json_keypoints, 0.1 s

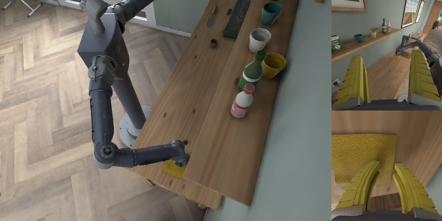R 499 -613 27, 23 -9 -97, 91 -35 24, 37. L 467 278 746, 29 -95 -14, -94 -30 12, 110. Camera 495 -898 1260, -10 47 -88, 100 5 -9
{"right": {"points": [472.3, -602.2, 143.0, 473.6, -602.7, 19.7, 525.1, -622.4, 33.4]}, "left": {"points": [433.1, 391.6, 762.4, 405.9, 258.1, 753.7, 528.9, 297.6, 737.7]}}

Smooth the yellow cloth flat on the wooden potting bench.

{"right": {"points": [472.2, -602.1, 143.0, 474.2, -602.9, 19.9, 524.3, -622.1, 33.3]}}
